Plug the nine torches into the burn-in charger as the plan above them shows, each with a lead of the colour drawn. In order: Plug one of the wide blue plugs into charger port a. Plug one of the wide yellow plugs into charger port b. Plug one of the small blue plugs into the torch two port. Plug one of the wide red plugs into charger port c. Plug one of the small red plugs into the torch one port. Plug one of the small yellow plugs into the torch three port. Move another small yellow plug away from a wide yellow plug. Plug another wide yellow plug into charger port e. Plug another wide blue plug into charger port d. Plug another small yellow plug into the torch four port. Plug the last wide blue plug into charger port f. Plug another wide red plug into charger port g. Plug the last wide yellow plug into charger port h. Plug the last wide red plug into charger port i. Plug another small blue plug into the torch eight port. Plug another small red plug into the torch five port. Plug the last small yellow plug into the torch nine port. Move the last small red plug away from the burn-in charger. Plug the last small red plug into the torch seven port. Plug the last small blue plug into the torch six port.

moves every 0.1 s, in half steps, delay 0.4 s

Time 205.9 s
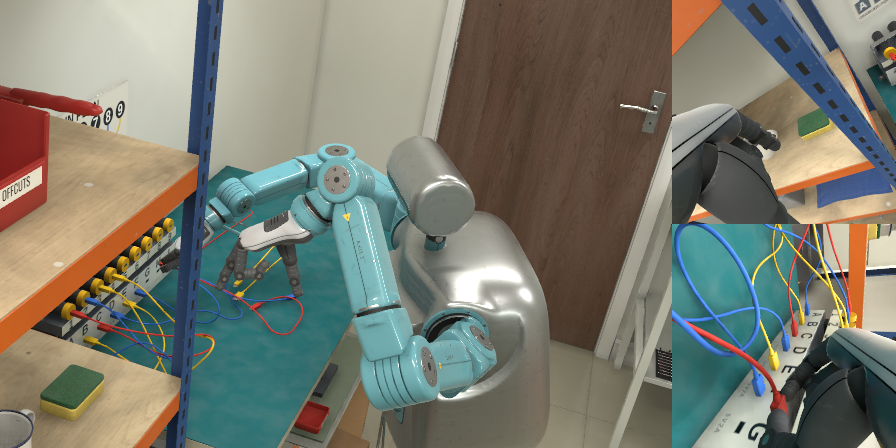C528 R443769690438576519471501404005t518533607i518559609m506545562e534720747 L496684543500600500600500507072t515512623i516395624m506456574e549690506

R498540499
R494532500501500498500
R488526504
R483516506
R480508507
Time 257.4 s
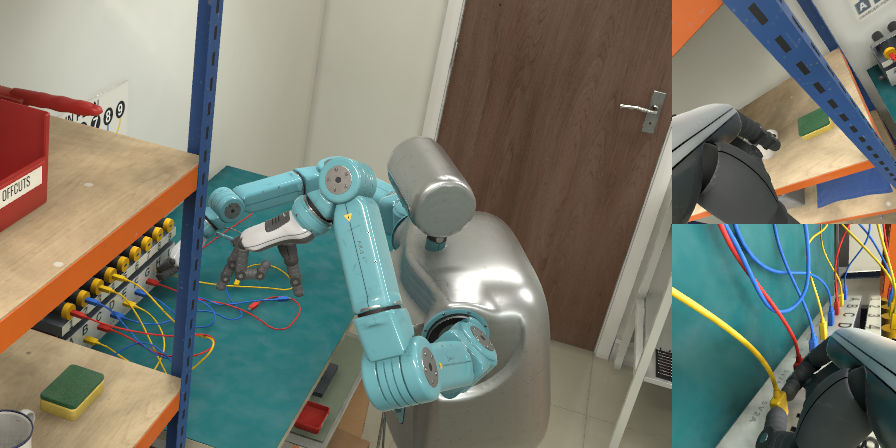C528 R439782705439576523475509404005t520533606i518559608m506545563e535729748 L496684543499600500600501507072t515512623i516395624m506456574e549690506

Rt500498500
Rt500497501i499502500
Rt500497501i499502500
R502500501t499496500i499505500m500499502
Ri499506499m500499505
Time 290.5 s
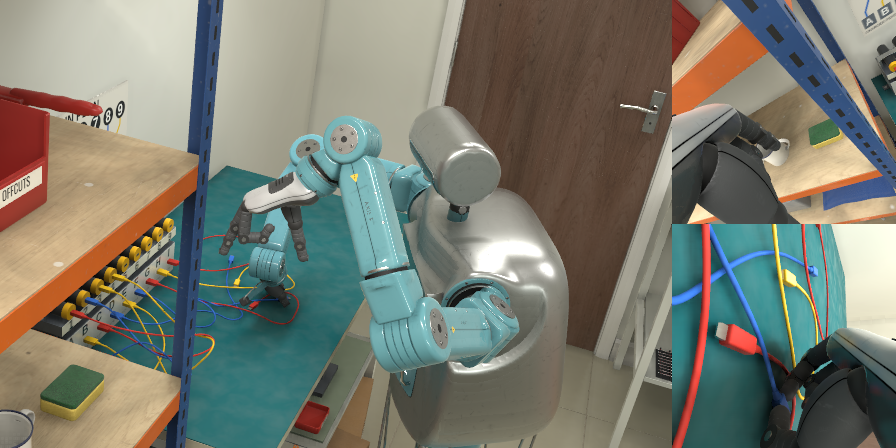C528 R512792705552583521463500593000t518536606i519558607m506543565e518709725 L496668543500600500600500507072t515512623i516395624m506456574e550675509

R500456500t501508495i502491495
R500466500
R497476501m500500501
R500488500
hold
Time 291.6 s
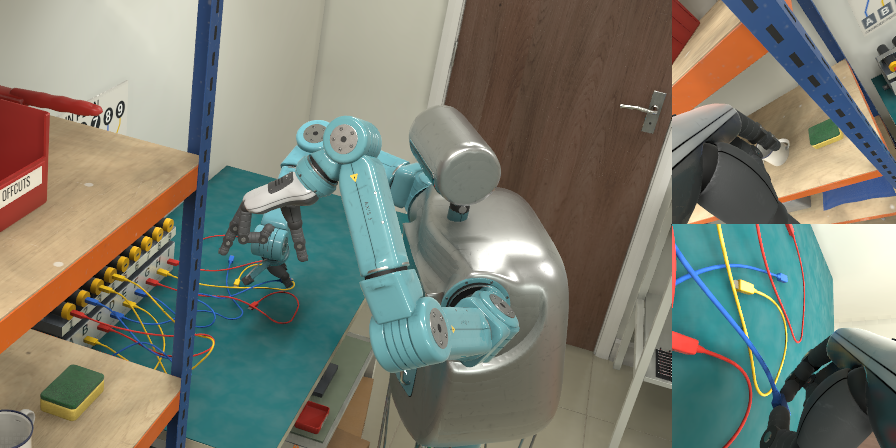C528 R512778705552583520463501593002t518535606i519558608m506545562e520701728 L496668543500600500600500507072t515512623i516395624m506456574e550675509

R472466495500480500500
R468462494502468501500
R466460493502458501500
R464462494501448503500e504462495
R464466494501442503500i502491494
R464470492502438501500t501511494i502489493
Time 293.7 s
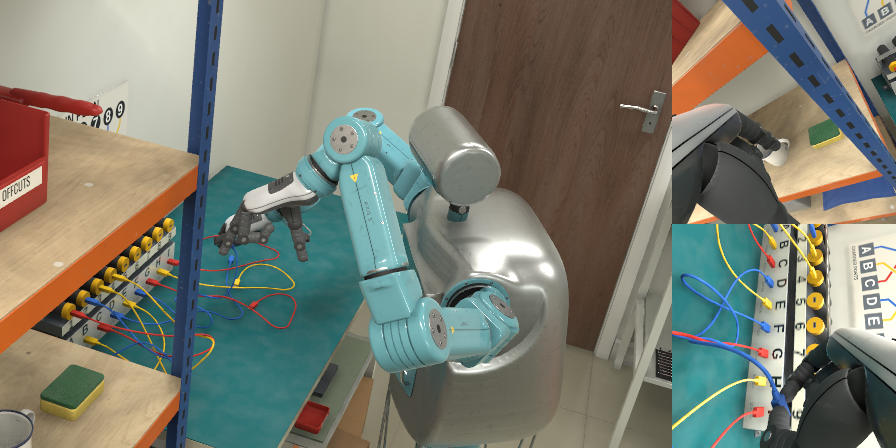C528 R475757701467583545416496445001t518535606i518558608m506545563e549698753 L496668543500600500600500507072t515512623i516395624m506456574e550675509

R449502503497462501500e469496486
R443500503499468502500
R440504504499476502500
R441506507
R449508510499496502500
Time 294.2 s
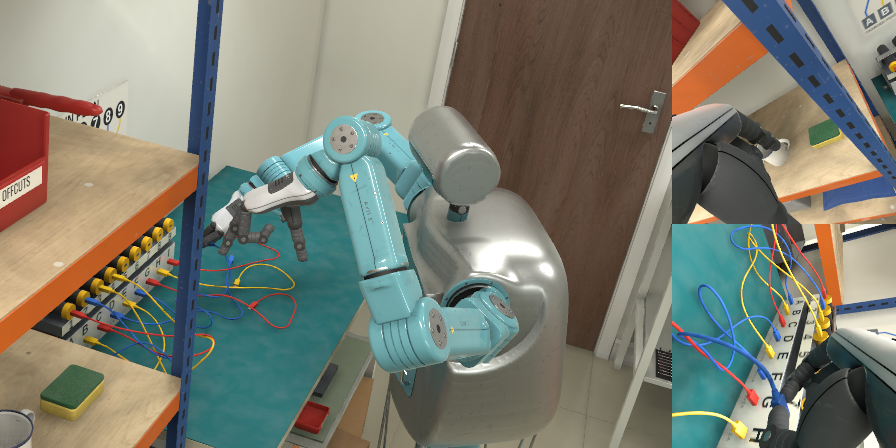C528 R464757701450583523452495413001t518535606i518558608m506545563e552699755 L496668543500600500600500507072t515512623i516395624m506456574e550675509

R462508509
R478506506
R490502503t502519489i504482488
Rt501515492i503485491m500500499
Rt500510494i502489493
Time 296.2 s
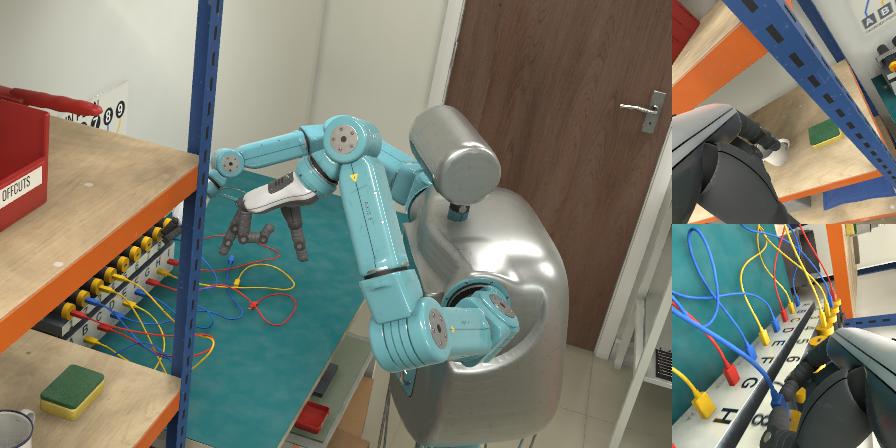C528 R441759704448584514474499404002t518535606i519558608m506545563e535701744 L496668543500600500600500507072t515512623i516395624m506456574e550675509

Rt502519489i502482488
Rt502520488i503481487
hold
hold
R495500502507502499500
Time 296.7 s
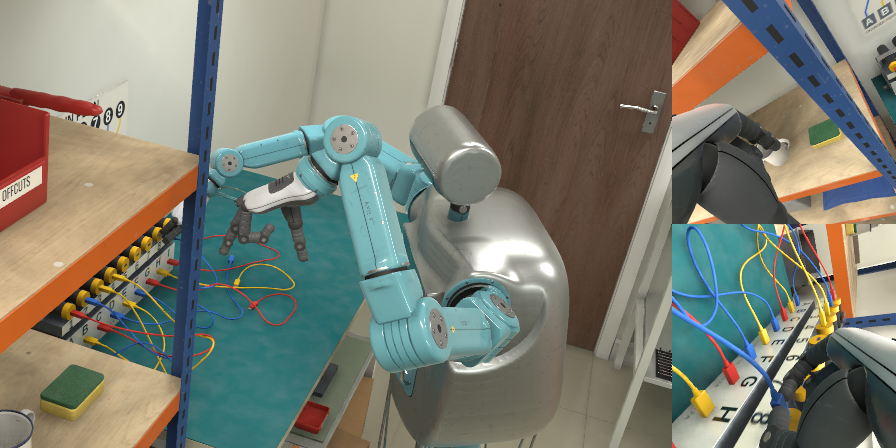C528 R440759704448584514474499404001t518535606i520557608m506545563e535701744 L496668543500600500600500507072t515512623i516395624m506456574e550675509

R492502503512502496500e487482488
R491502505
R489500506
hold
R488502508
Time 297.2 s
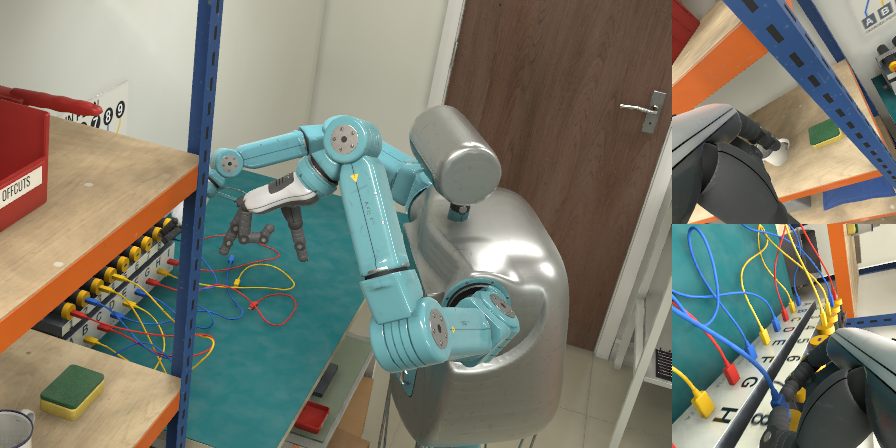C528 R440759704449584515473501404002t518535607i519557608m506545563e534701744 L496668543500600500600500507072t515512623i516395624m506456574e550675509

hold
hold
hold
R490500509495500496500
R489500511490500494500
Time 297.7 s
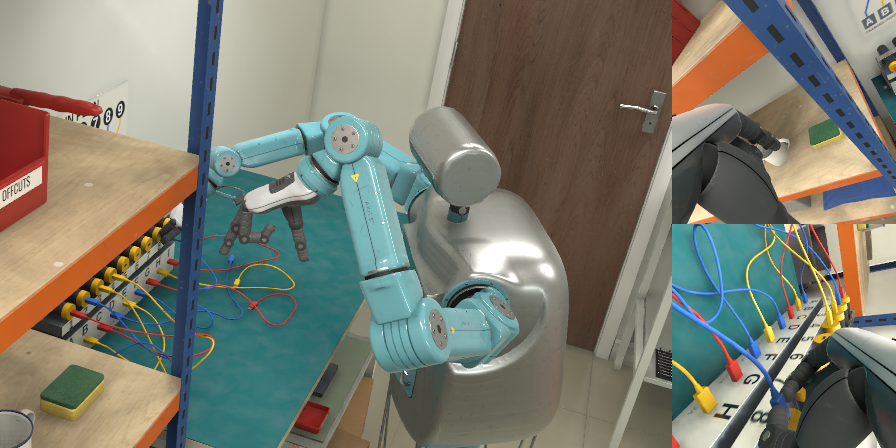C528 R440759704450585518473505404001t519535606i519557608m506545563e533699742 L496668543500600500600500507072t515512623i516395624m506456574e550676509

hold
R489502511
hold
hold
hold
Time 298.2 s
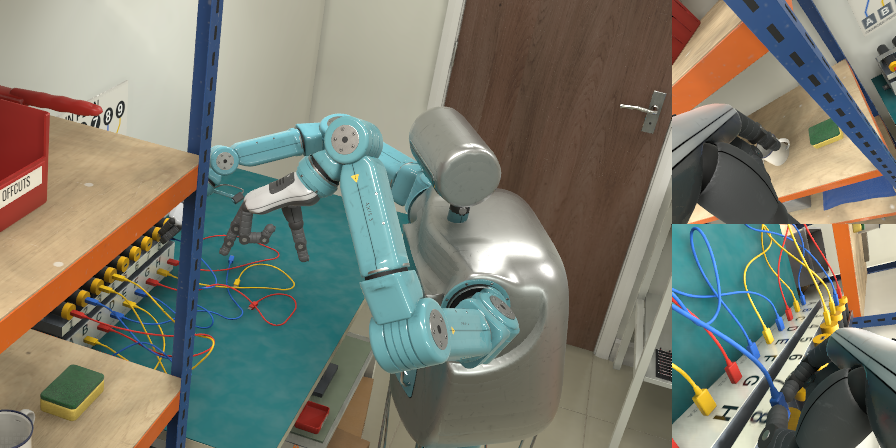C528 R440759704452586515474503403001t519535606i519558608m506545563e532700742 L496668543500600500600500507072t515512623i516395624m506456574e550676509

R487502512501500498500
R486500514
R487502512501500498500
hold
hold
hold
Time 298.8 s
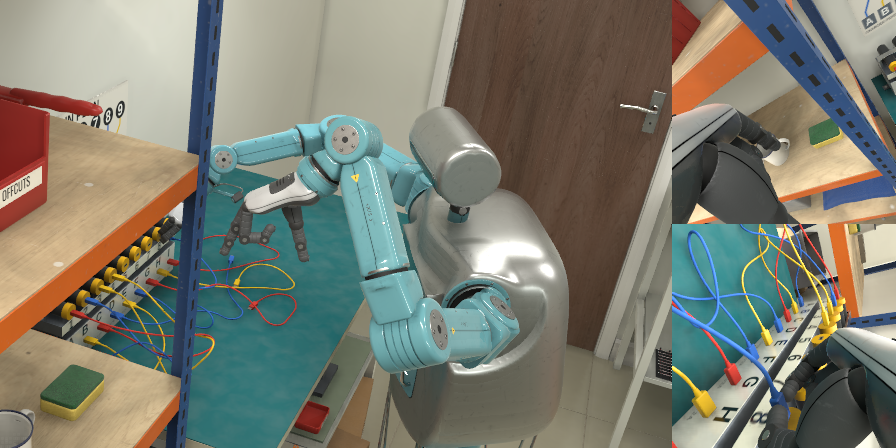C528 R439759704453587514474502403001t519535606i519558608m506545563e532701742 L496668543500600500600500507072t515512623i516395624m506456574e550676509

R491502512
R489502511
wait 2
R494502509
R499502508t499515492i503485490
R501502507t500505497i501494497
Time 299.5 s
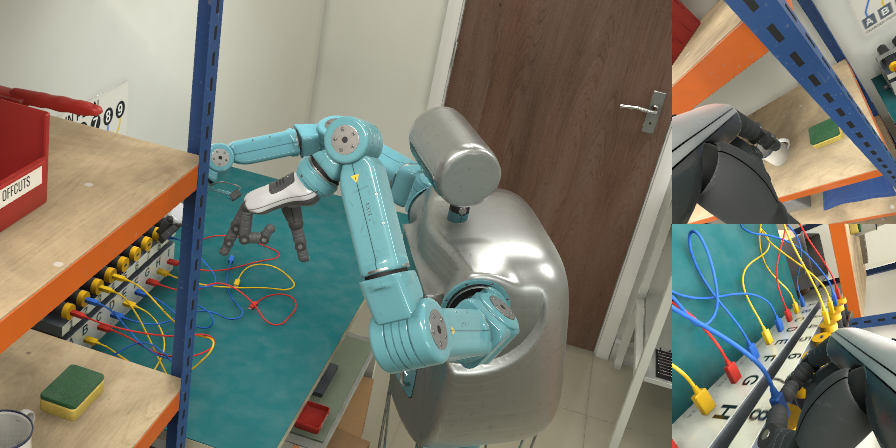C528 R439759705454588514475503403001t520535606i519558608m506545563e531701741 L496668543500600500600500507072t515512623i516395624m506456574e550676509

Rt500499500i500501500
Rt500498500
R500502506500500500500t500497501i500502500
Rt500497500i500502500
Rt500495500i500505499m500499502
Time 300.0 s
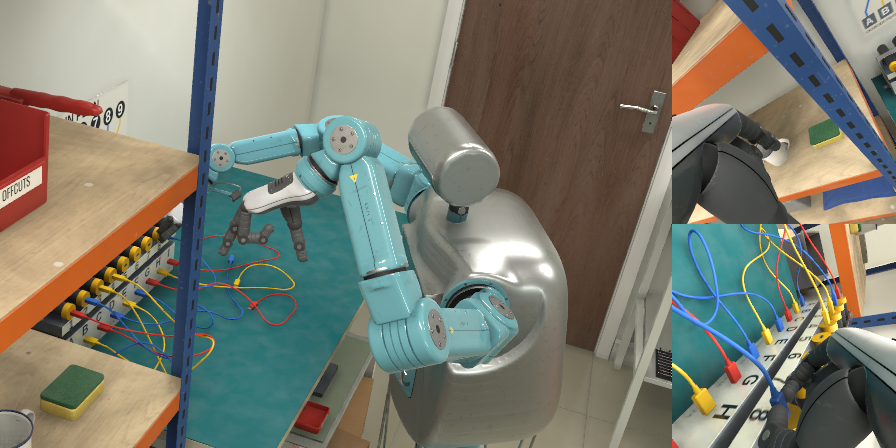C528 R439759705453587514475502403001t519535606i518558608m506545563e531701741 L496668543500600500600500507072t515512623i516395624m506456574e550676509

Rt499497500i499505499m500499505
Rm500499506
Rt498499500i499501500m500500506
R501498498i500499500m500500506
R506490496m500499505
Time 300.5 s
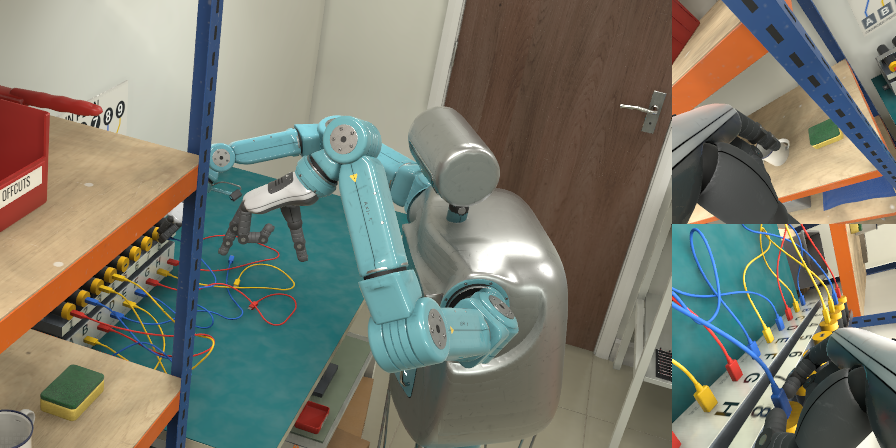C528 R439759706453587514475503403008t519531606i518563608m506545564e531701741 L496668543500600500600500507072t515512623i516395624m506456574e550676509

R517482494m500499504
R535476488m500500502e527478519
R552472484t500497500i500502500e537472526
R568478482500494500500
R576490481500488500500
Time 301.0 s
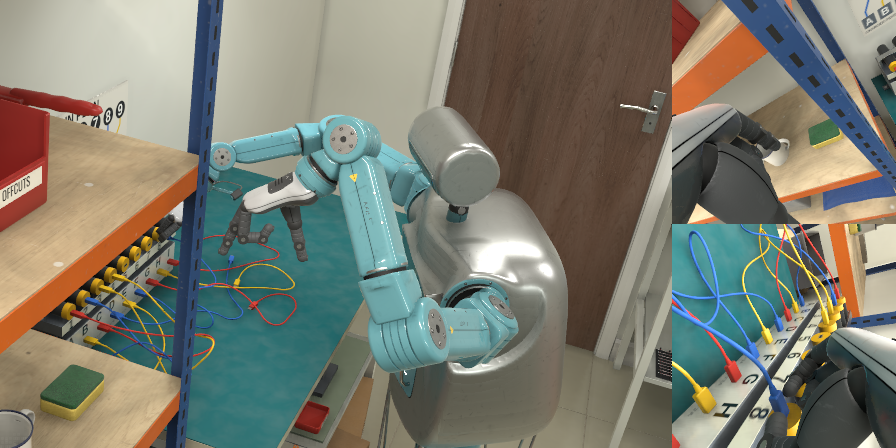C528 R440758705453587514475503403010t518529606i518565607m506544573e532700742 L496668543500600500600500507072t515512623i516395624m506456574e550676509

R580498482499474502500
R579496484499462502500
R579498486499450502500
R574502488499444502500
R568510491497440503500
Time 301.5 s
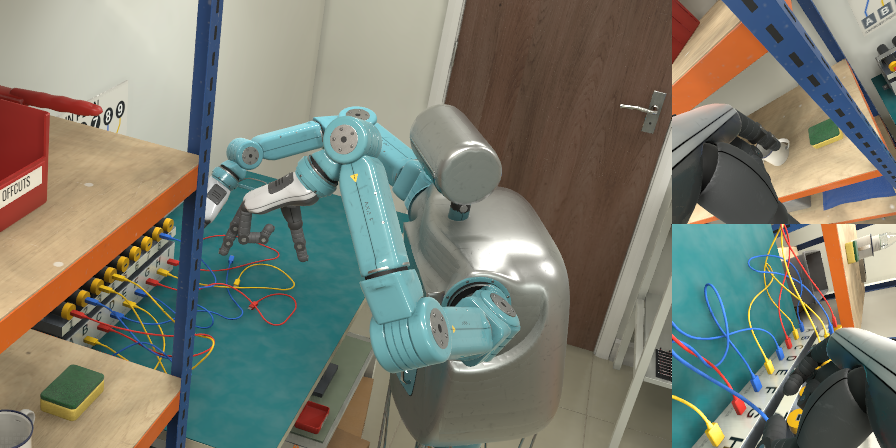C528 R456753701452587512481503402013t518527606i518566607m506544574e542696749 L496669543500600500600500507072t515512623i516395624m506456574e550675509

R564516491497438503500
R558524491497438503500
R553534491496440500500
R546546493496440500500e476506490
R541556495496442500500e469506486
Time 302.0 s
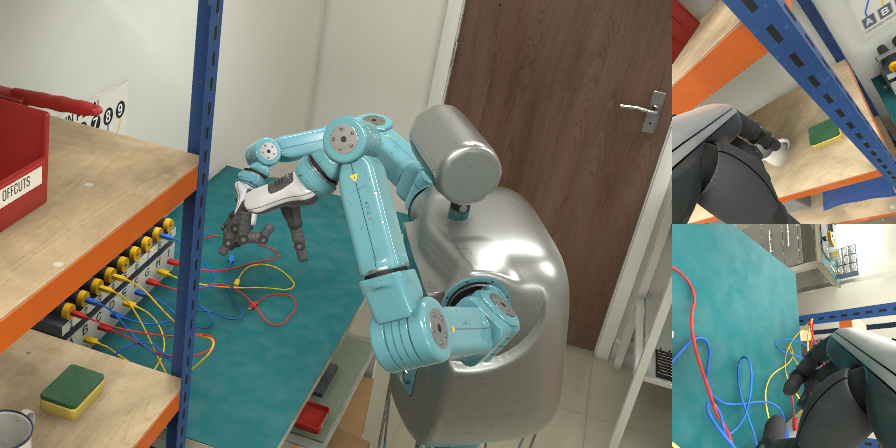C528 R474753697449586490523502403014t518527606i518567607m506544574e553701755 L496668543500600500600500507072t515512623i516395624m506456574e550675509

R532564496497448501500e465512484
R530572495497456501500e464518481
R523572496497470501500e472520484
R517564496500484500500
R514550497
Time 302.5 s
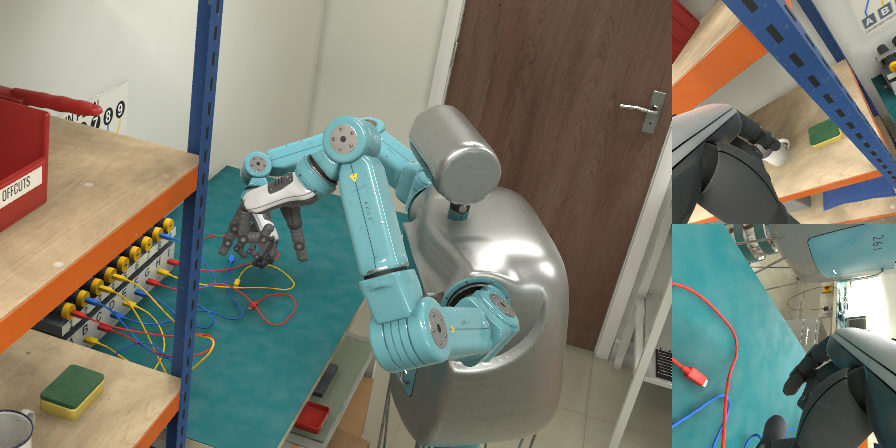C528 R488763694461584462570500429014t518527606i518567607m506544574e550704754 L496668543500600500600500507072t515512623i516395624m506456574e550675509

R509534499
R504516500500500500500
hold
R500500500
hold
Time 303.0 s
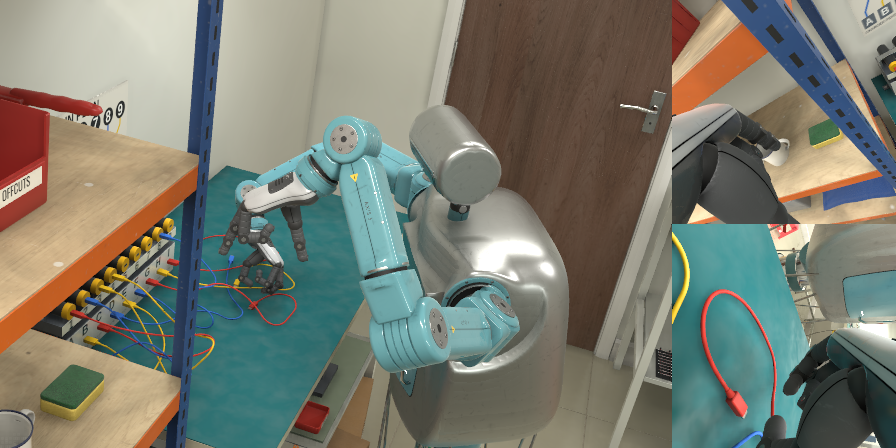C528 R494781692471583452585499447014t518527606i518567607m506544574e543709750 L496668543500600500600500507072t515512623i516395624m506456574e550675509

hold
R498508499500498500500t500501500
R497516501500494500500
R497522501500490500500
R499526502500486500500e483518489
R499528502500488500500e486522488
R497526501502492501500e491520490
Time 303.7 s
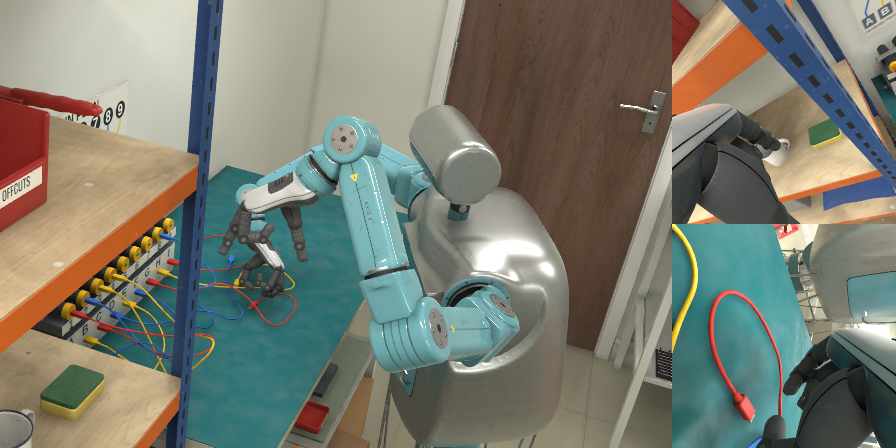C528 R495783692471583452585499448013t518527606i518567607m506544574e543710750 L496668543500600500600500507072t515512623i516395624m506456574e550675509

R498520499e494516493
R502518501
hold
R500502500
Rt500502500i500498500
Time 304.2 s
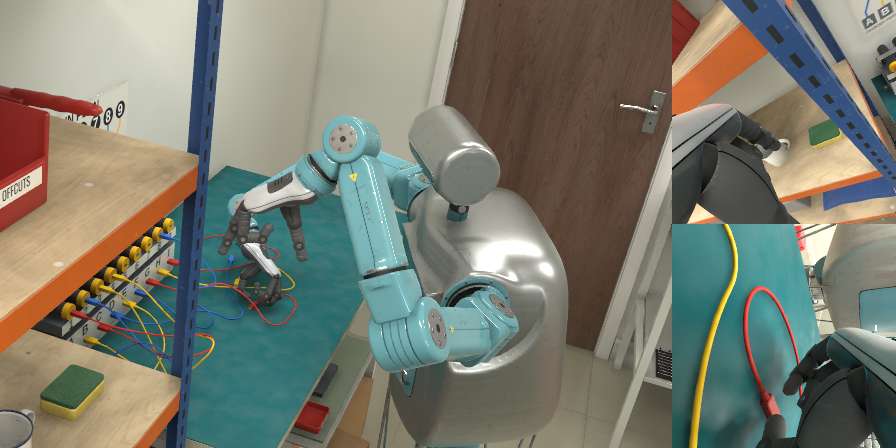C528 R494789693476583449590500457013t518527606i518567607m506544574e539714747 L496668543500600500600500507072t515512623i516395624m506456574e550675509

Rt500505500i500496500
Ri500496500
Ri500496500
Ri500496500
Rt500501500i500496500
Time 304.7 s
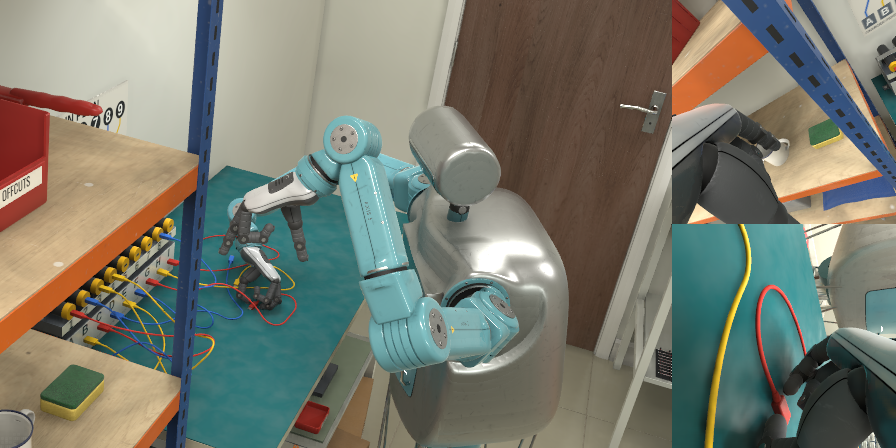C528 R494792693476583450590500457012t518528606i518566607m506544574e539716746 L496668543500600500600500507072t515512623i516395624m506456574e550675509

Rt500502500i500496500
Rt500503500i500496500
Rt500503500i500496500
Rt500501499i500498499
Rt501509495i502491495m500500498
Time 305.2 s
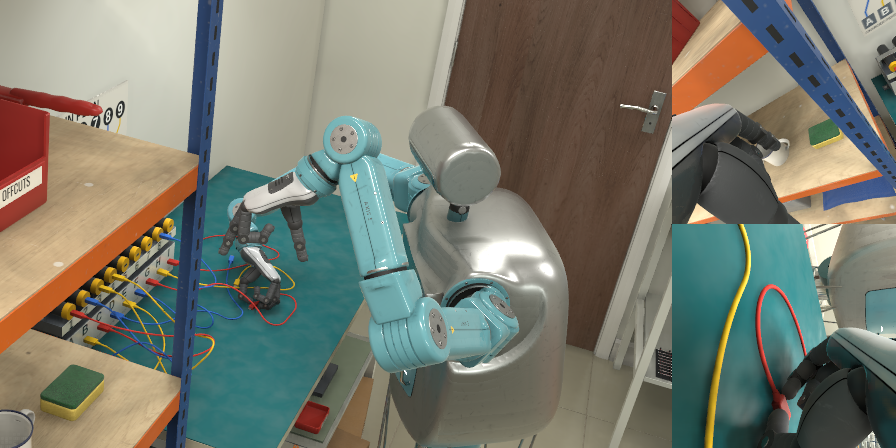C528 R494792693476583450590500457005t517533606i518561607m506544574e539715746 L496668543500600500600500507072t515512623i516395624m506456574e550675509

Rt502516490i503485490m500500497
Rt502514492i503487492m500500497
Rt502511494i502488494m500500497
Ri502489495m500500497
Rt501509495i502490495m500500497
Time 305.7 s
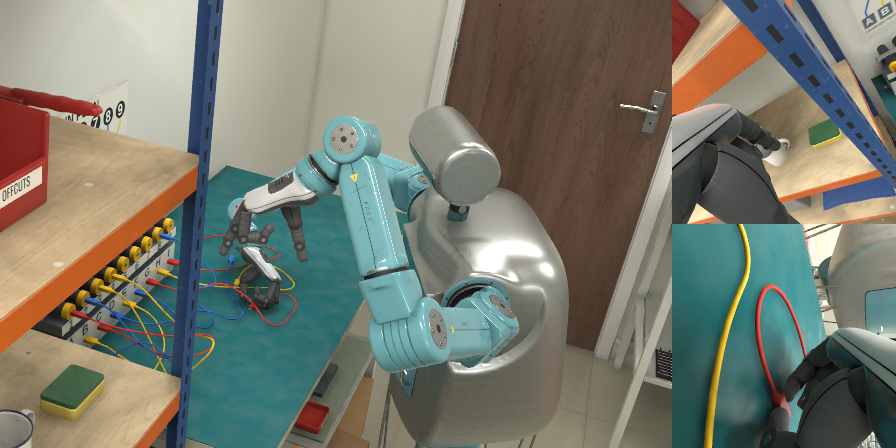C528 R494792693476583450590500457001t517535606i518558607m507544574e539715746 L496668543500600500600500507072t515512623i516395624m506456574e550675509

Rt501511494i501489494m500500497
Rt501513493i500487492m500500497
Rt502515491i501485491m500500497
Rt502517490i500484490m500500497
Rt503519488i500483488m500500497
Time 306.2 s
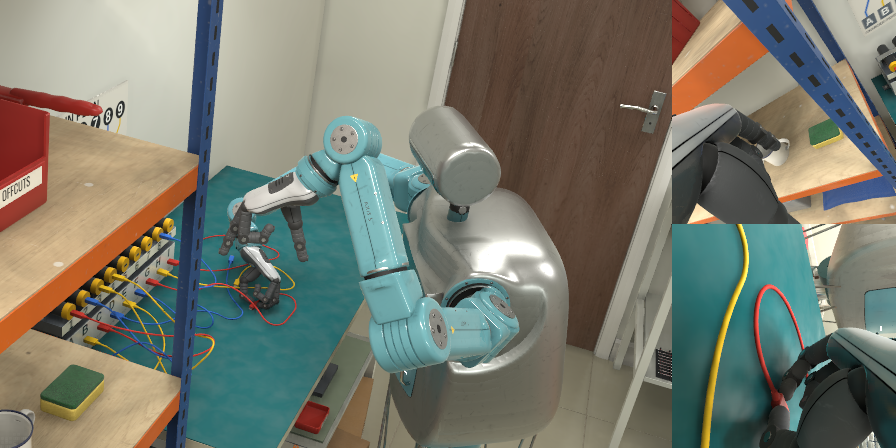C528 R494791692476583450590500457001t518535606i521557608m507544569e539715746 L496668543500600500600500507072t515512623i516395624m506456574e550675509

Rm500501498
Rm500501498
R499498497
R500486500
R496470499t503518489i504483489
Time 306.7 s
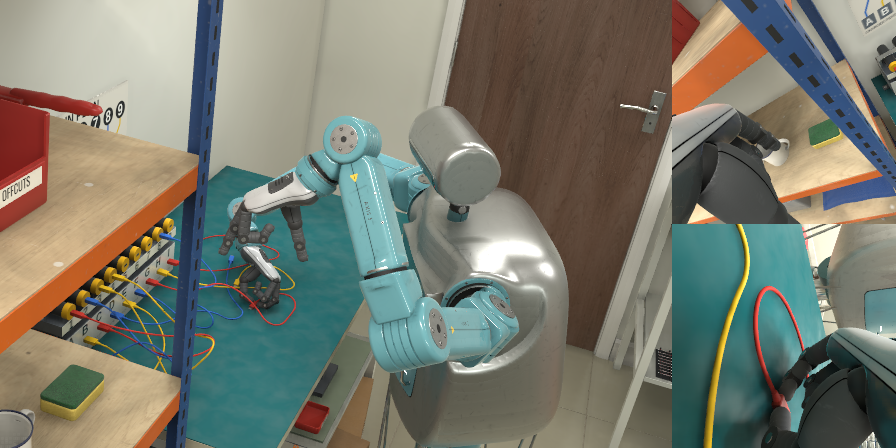C528 R494791693476583450590500457001t516535606i520557608m507544564e539715747 L496668543500600500600500507072t515512623i516395624m506456574e550675509

R490452494t502514492i503487492
R481436488500506500500t502510494i502491494m500501499
R474424485500514500500t501509495i501492495
R469420481500526500500i502492495
R464420477500540500500m500499501
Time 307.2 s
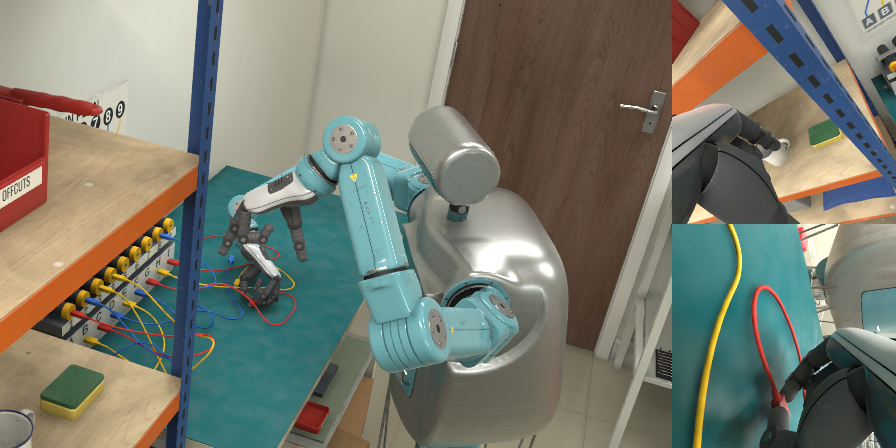C528 R494789693476583450590500457001t518535607i518557608m507545562e540714747 L496668543500600500600500507072t515512623i516395624m506456574e550675509

R461426474500548500500e515472510
R457434472500554500500e515470510
R452446468500556500500
R447458466498558499500t501511494i501490494
R444468463498558499500t502513493i502488493
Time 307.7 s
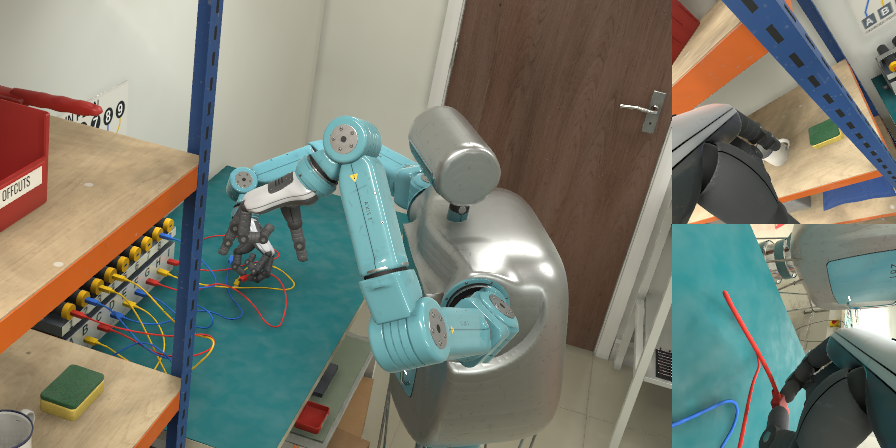C528 R487769688467583456580500441002t518535606i519557608m507546562e542709749 L496668543500600500600500507072t515512623i516395624m506456574e550675509

R442478462500558500500t502515492i503486492
R436488460501558498500t502517490i504485490
R433498458501558498500t502519489i504483489e454464464
R430504455500556500500t502519488i504483488e446454453
R423506454500552500500
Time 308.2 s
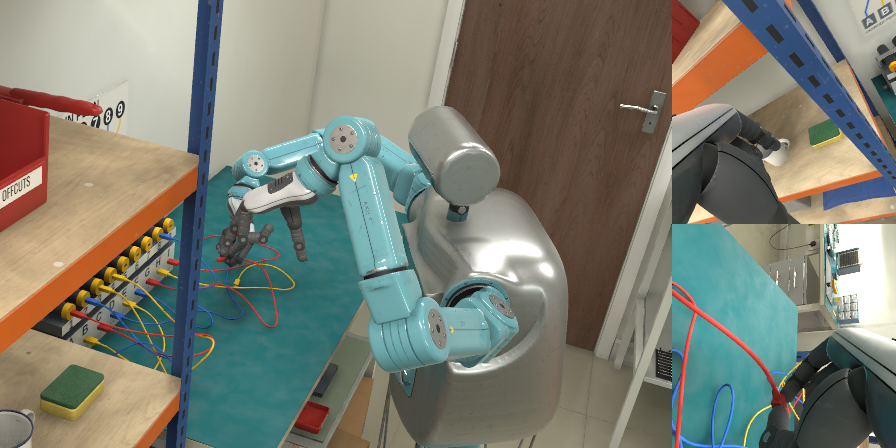C528 R473756681450584478541500409001t518535606i518557607m507545563e543703750 L496668543500600500600500507072t515512623i516395624m506456574e550675509

R418510457500546500500
R415512464502536501500
R420512474501522503500
R427514488501510503500
R439514502502504501500e474520464
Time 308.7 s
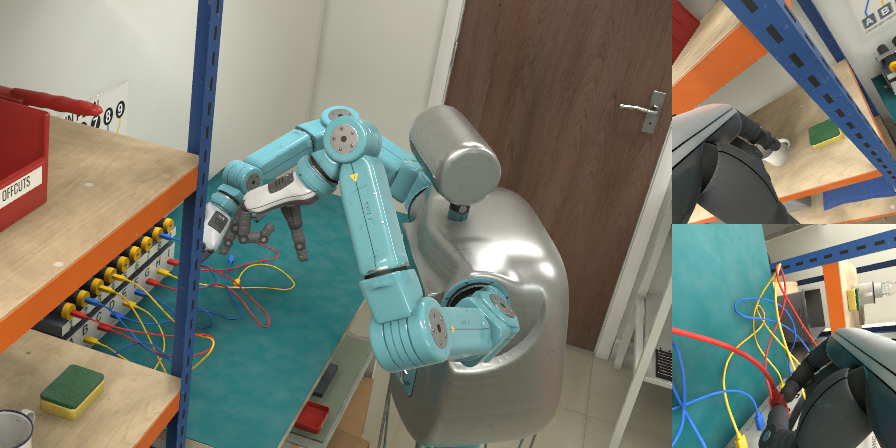C528 R454755670447585505491500400001t519535606i518557608m507545563e530694739 L496668543500600500600500507072t515512623i516395624m506456574e550675509

R456512508e484518476
R474508507t501518489i504483489e489512485
R490504504
Rt501515491i503486491
Rt500511494i502489494m500501499
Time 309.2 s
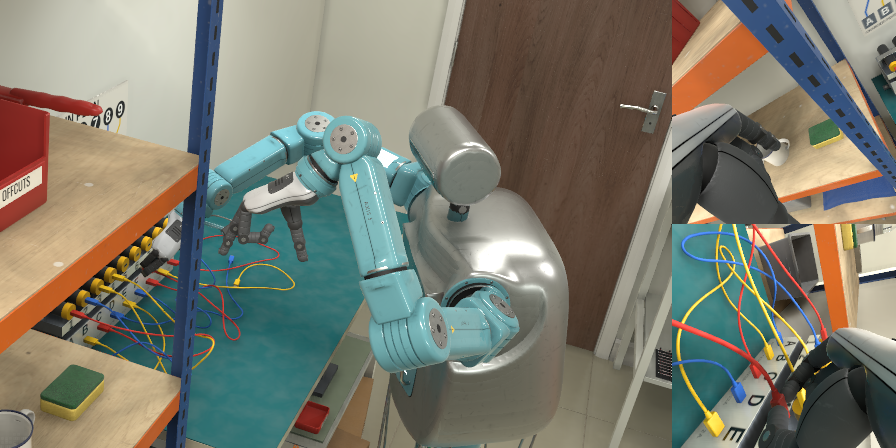C528 R436758665449584515473501404001t519535606i518557608m507545563e518695724 L496668543500600500600500507072t515512623i516395624m506456574e550675509

Rt500508495i502492495
hold
hold
hold
hold
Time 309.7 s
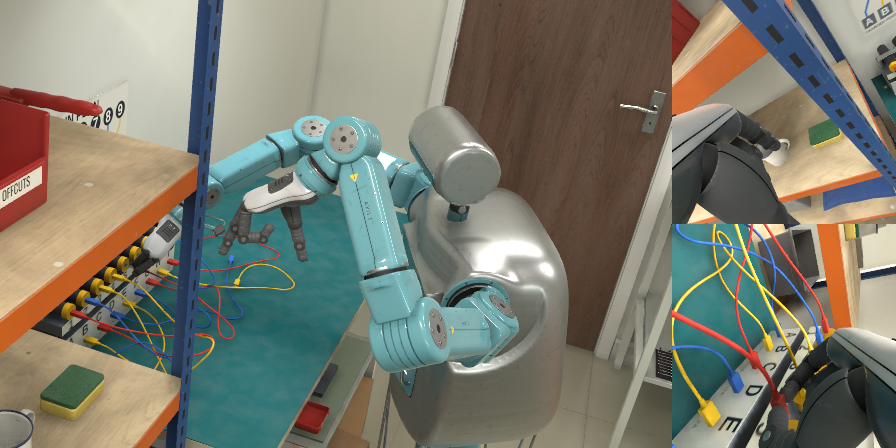C528 R432759666449584516473501404001t519535606i518557608m507545562e516696722 L496668543500600500600500507072t515512623i516395624m506456574e550675509

hold
R495500502496500500500
R490500503493502501500
R487500506492502503500
R485498505492502503500
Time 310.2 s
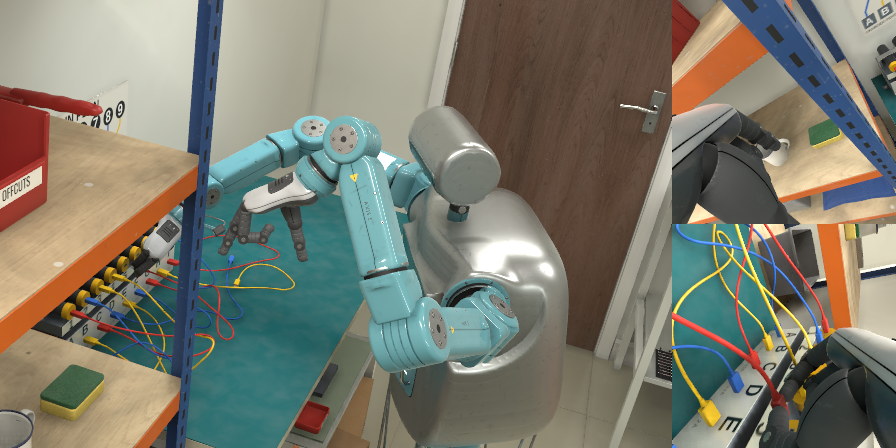C528 R432759666449584516472501404002t518535606i519557608m507546562e516696722 L496668543500600500600500507072t515512623i516395624m506456574e550675509

R487500506
R490500504
hold
Rt500511495i501490494m500499501
Rt501513494i502488493
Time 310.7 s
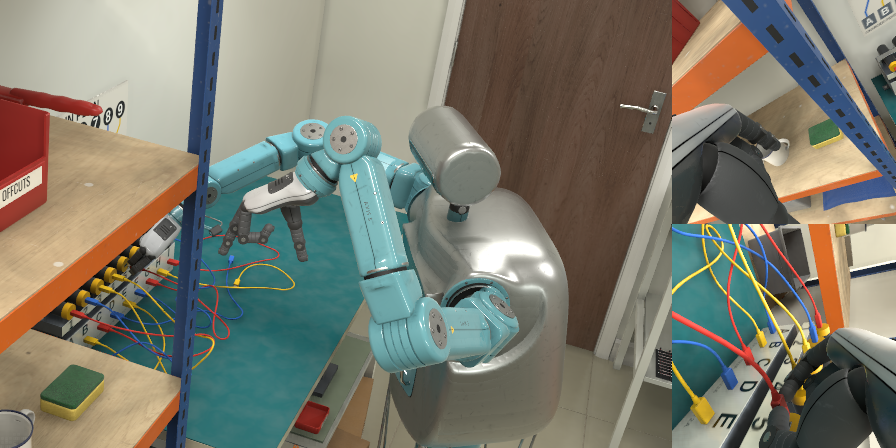C528 R429759667447584512471495404002t518535606i519557608m507546562e517699723 L496668543500600500600500507072t515512623i516395624m506456574e550675509

R497500501t501515492i502486491
Rt502517490i504485490
R497500501503500499500t502520488i504482488
R497500501510500497500
R495502502512500498500
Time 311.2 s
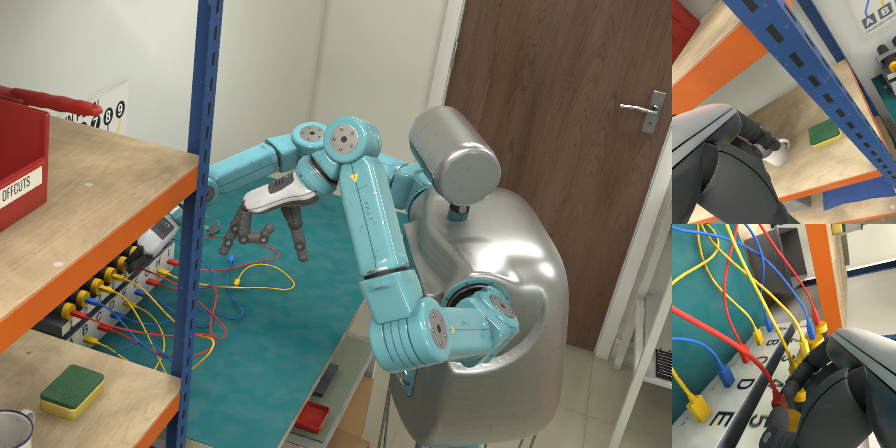C528 R428759667447584511471495404002t518534606i518557607m507545562e516700722 L496668543500600500600500507072t515512623i516395624m506456574e550675509

hold
R492502503
R491502505
R491502507
R491502507
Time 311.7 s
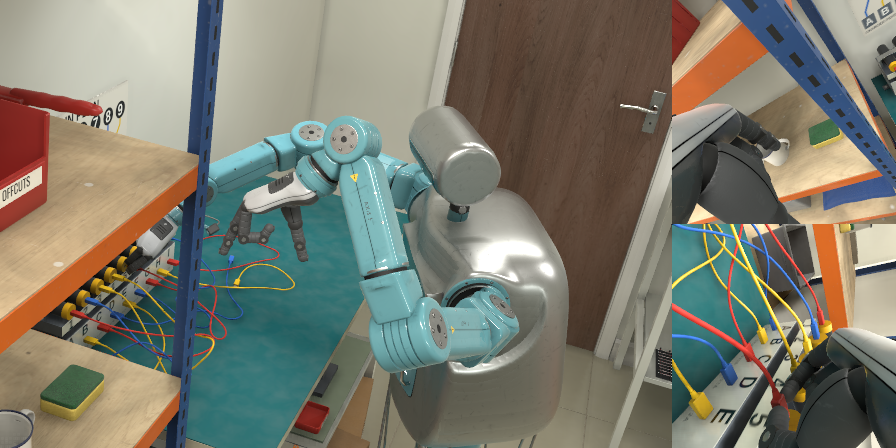C528 R428759667448584515472500404001t519535606i519557607m507545563e515699721 L496668543500600500600500507072t515512623i516395624m506456574e550675509

R491502507500502500500
hold
hold
hold
hold
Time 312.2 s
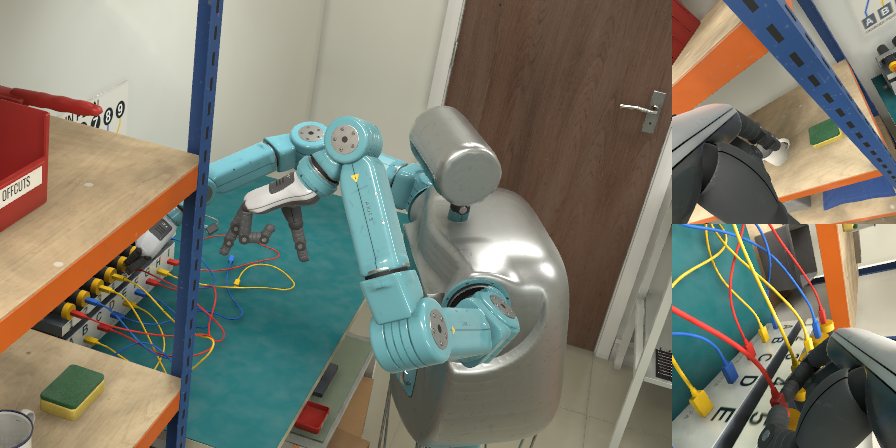C528 R427759667448584516472500404001t519535606i519557607m507545563e515699720 L496668543500600500600500507072t515512623i516395624m506456574e550675509

hold
hold
hold
R491500507501498496500
R489500506504494495500
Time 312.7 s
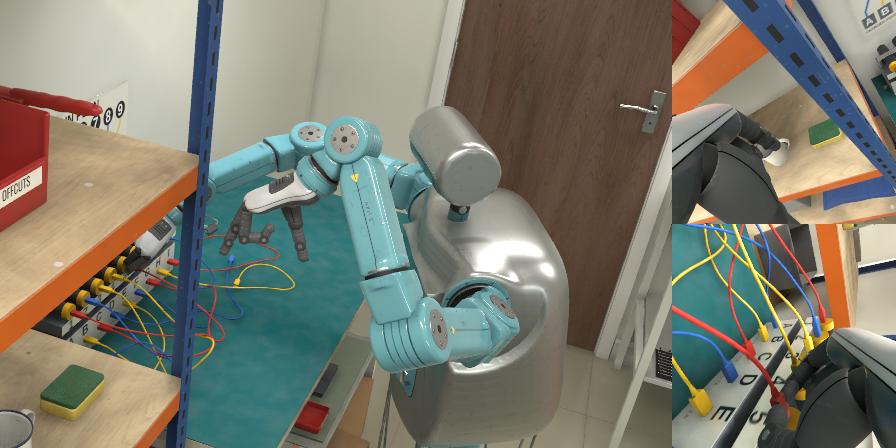C528 R427759667449584516471500404001t520535606i519557607m507545563e515699720 L496668543500600500600500507072t515512623i516395624m506456574e550675509

hold
R491502507
Rt500519489
R491502507500500500500
hold
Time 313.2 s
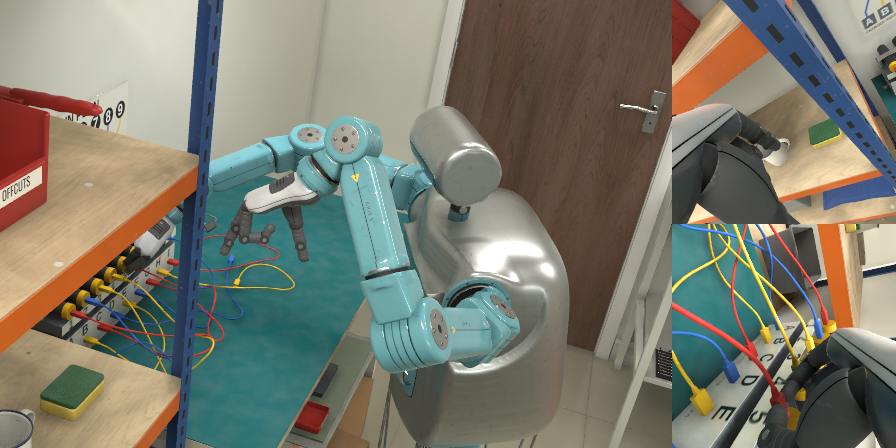C528 R427759667450585516473502404001t520535606i519557607m507545563e515700719 L496668543500600500600500507072t515512623i516395624m506456574e550675509

hold
hold
R488502508
R487500510502498501500
hold
R488502508
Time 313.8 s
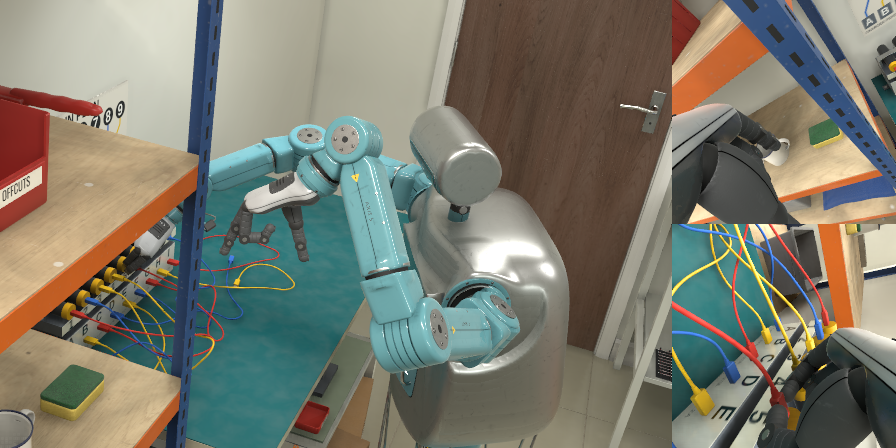C528 R427759667450585515474502403001t520535606i519557607m507545563e514700719 L496668543500600500600500507072t515512623i516395624m506456574e550675509

hold
hold
Rt499519488i504482487
hold
hold
